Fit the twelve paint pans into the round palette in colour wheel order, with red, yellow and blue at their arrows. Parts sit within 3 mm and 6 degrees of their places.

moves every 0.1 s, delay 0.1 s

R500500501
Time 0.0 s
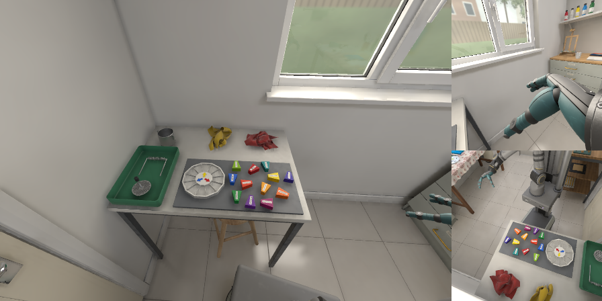C544 R630608308472559575590490542081t513490603i518589604m503590605e551551244

R501497501
R501491501e500491500
R501484500e500483500
R500481500e500479501
R500485500e500483501
R500492501
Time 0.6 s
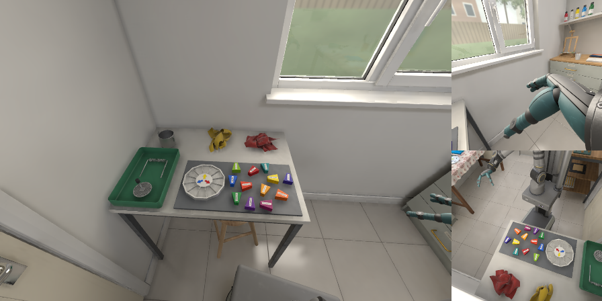C543 R634599307471559575590490543081t513490603i518589604m503590605e556542243

hold
hold
hold
B501502501
B502510505
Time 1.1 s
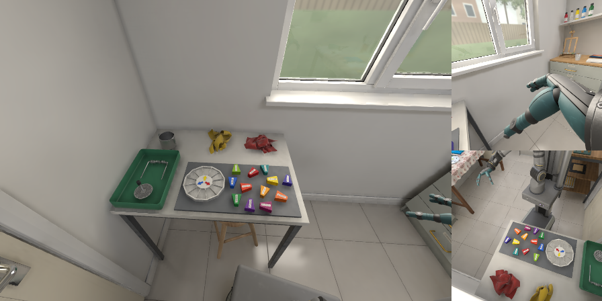C543 R630604308471559575590490542081t513490603i518589604m503590605e552547245

B505522511
B507535517
B509545523
B511553527
B512559529
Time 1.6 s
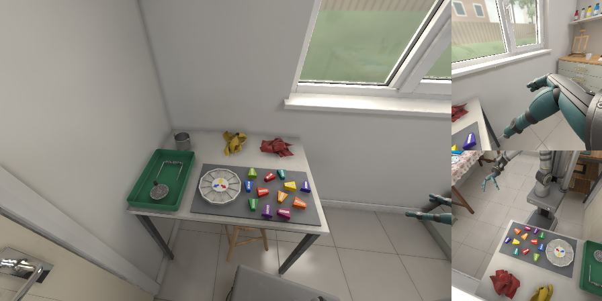C544 R623605311470559575589490544081t513490603i518589604m503590605e546549247

B513562531
B512562531
B512560530
B511555527
B510547524
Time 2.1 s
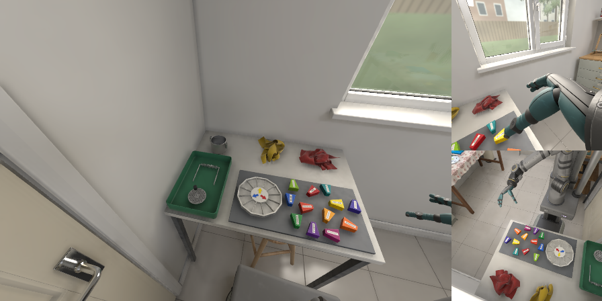C543 R623603318469560574589490545081t513490603i518589604m503590605e547546252

B508538519
B506527514
B503514507
hold
hold
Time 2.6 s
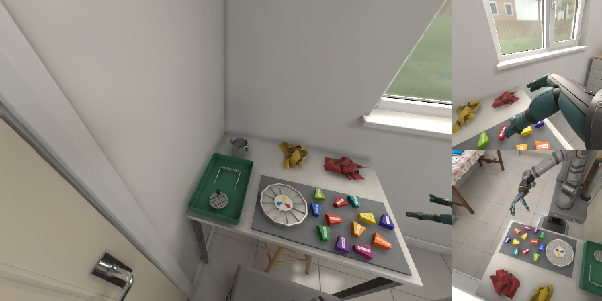C543 R630605309471559575590490542081t513490603i518589604m503590605e553549246

hold
hold
hold
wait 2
Ri499500500m500494500
Ri497500500m500472495
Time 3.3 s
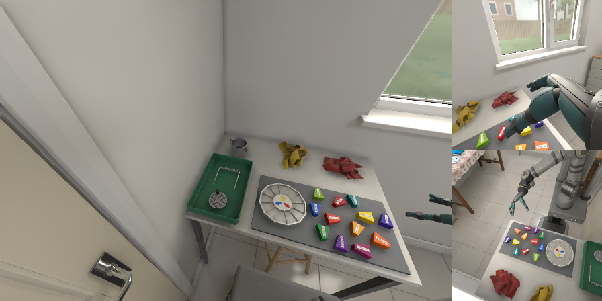C543 R628604308472559575590490542081t513490603i518589604m503588605e550548245

Ri496500500m501453477
Ri496500500m502458464
Rm503477467
hold
hold
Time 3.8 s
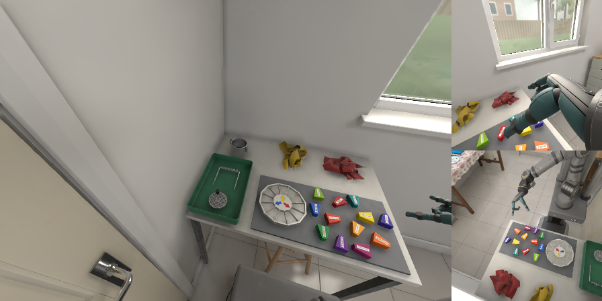C543 R628604308472559575590490542061t513489603i513589604m505537567e550548245

Rm500500495
Rt500502501i500493502
R501503504497498499500t500508501i500488501
R502506508494496496500t500512501i500492501
R503512516488492492500t500511501i500496500
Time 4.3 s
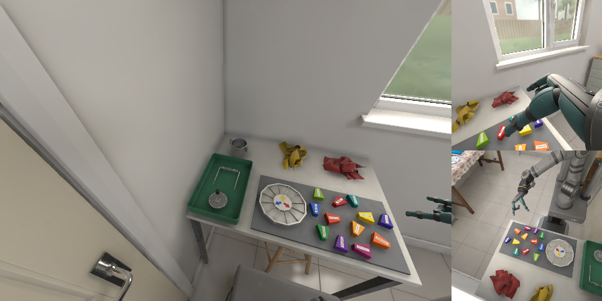C542 R627605312471562573589490544050t513495604i513578605m505537562e550548249

R504518523482488489500t500509500i500496500
R505523530477485485500t500503501i500490501m500500499
R504527534475483482500t500493498i500499500m500499500
R504530535474482480500t500498499i500501500
R504532535475482479500t500498498m500500501
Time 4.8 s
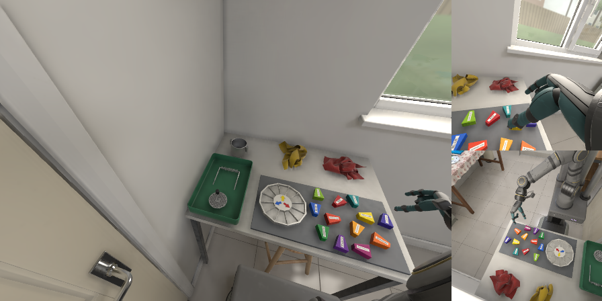C543 R630616320475587542575489566043t513500605i513574606m505536562e557549256

R504533536476482477500t500502499
R503534536477483476500t500503500
R502536535478483475500t501516500i501485499m500500498
R502538535479483474500t500502500i500500499m500500499
R502540535481484472500t500512499i500491499m500500499
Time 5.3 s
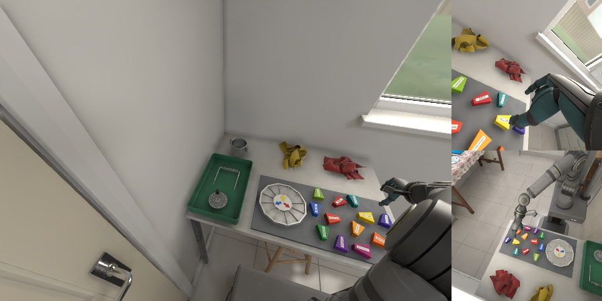C543 R632632334503600505551494586030t513509605i513567605m505537562e561553269

R502542534482484471500t499494500i499508500m500500501
R501543533484485471500
R501542531486485472500t500493500i500507500
R500538527489487475500
R501531522492490479500
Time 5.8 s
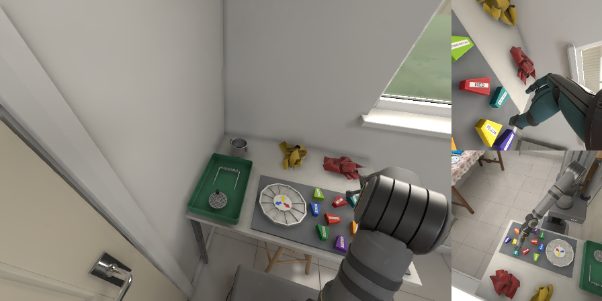C543 R634650347544589488528499596038t513504605i513575605m505537562e562561284

R501521515495493485500
R501512509497496491500
R500506504499498495500
hold
R500501500
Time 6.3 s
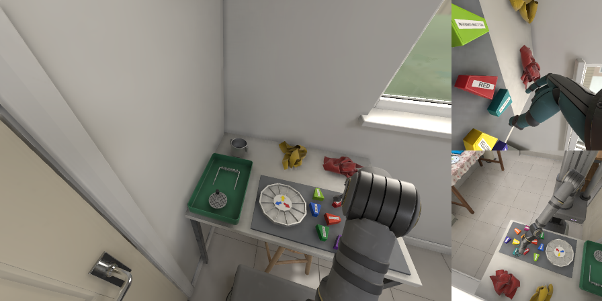C543 R635655351558581487522500598039t513504605i513575605m505537562e562565289

hold
hold
R505505498
R509511496
R509517496
R506519497t500501500i500498500
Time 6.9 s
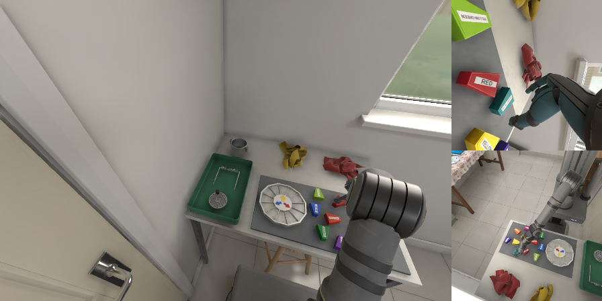C543 R637659350558581487522500598039t513504605i513575605m505537562e566567289

R503519499t500504500i500496500
R501518500t500502500i500498500
R501516500t500502500i500498500
R500513500t500506500i500493500m500500498
R500509500t500503500i500495500m499500500
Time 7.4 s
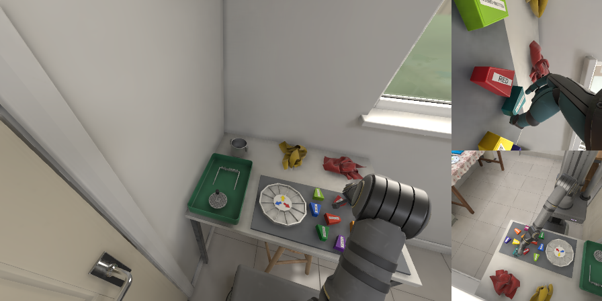C543 R638666350558581487522500598033t513508605i513570605m505537562e571570290

R500506500t500499500i500495500m500500501
Rt501504500m500500501
Rt501511499i501490499m500500498
Rt501516498i501485498
Rm500500497
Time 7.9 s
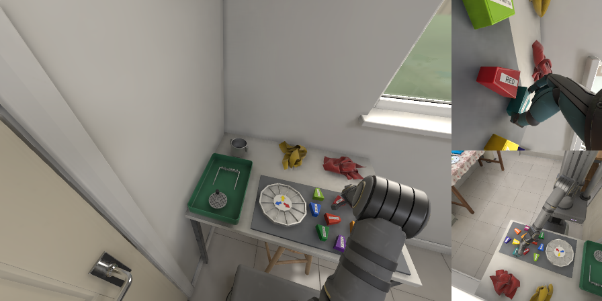C543 R638668350558581487522500598029t513510604i512568605m505537560e571571290

Rt501516498i502483498m500500497
R500498500
R500492500m500500497
R500484500
R499475500500499500500
R497470500500498500500i501484497m500500498
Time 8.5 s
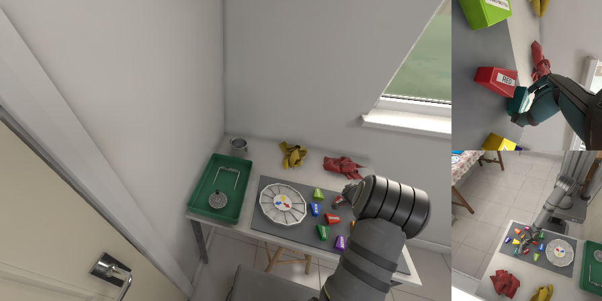C543 R638664350558581487522500598029t512510604i513567606m505537556e569569289

R488475499500494500500
R476484499500489500500m500500498
R461491499500482500500
R448494499500476500500m500501498e512482463
R440494499500472500500e513484461
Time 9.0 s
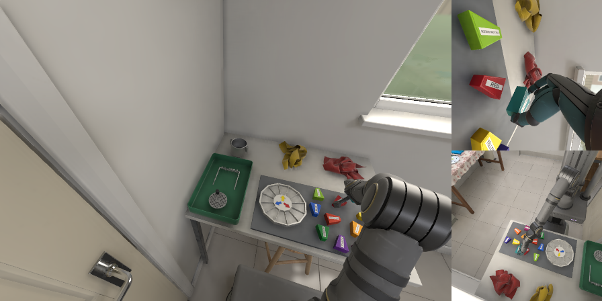C543 R628656350559581496507500600029t513510604i513567605m505537554e569561279

R436494499500470500500
R434496499500469500500
R434497499500469501500
R434499500500469501500
R434500500500469501500
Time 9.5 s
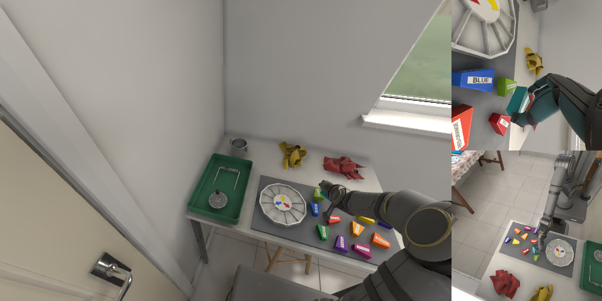C543 R600655350555580522463500593030t513510604i513567605m505538553e573556266

R434502500500468501500
R435503499500468501500
R435504500500469501500
R436505500500469501500
R437505500500470501500
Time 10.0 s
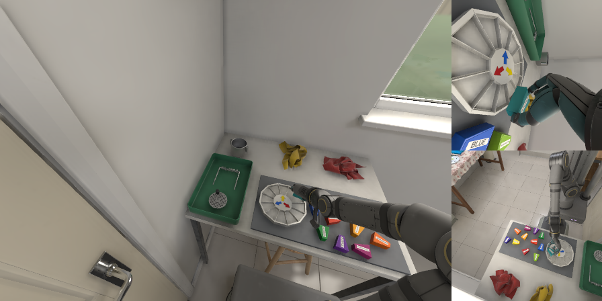C543 R571656351540581544425501566030t513510604i513567605m505538553e581560261

R440506500501471501500
R448505500501475501500
R458505501500480501500
R472503501500486500500
R483502500500491500500
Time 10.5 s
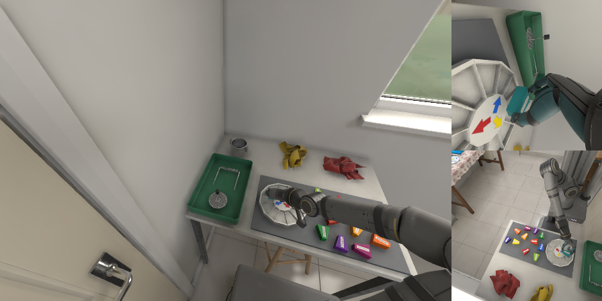C543 R548658351520581556406500534030t513510604i513567605m505538553e591569265

R492501500
R496500500
hold
hold
hold
